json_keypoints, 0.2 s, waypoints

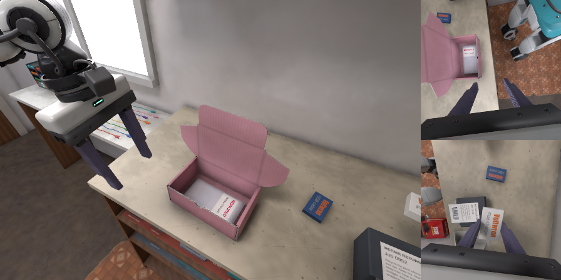R 452 -363 164, 0 -2 -100, 88 -47 1, 55. L 382 238 224, 5 -17 -98, -96 25 -9, 75. Base. Camera 152 20 526, 74 18 -65, 23 -97 0
{"right": {"points": [451.6, -360.7, 284.1, 418.5, -345.1, 163.8, 484.9, -380.2, 164.4]}, "left": {"points": [376.3, 258.2, 342.6, 336.1, 250.0, 220.2, 427.4, 226.3, 228.5]}, "base": [0.0, 0.0, 0.000]}

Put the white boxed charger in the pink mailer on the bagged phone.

{"right": {"points": [440.0, -300.8, 283.1, 410.3, -293.8, 163.0, 470.0, -309.7, 163.2]}, "left": {"points": [376.2, 258.5, 342.3, 336.1, 250.3, 220.0, 427.4, 226.6, 228.3]}}
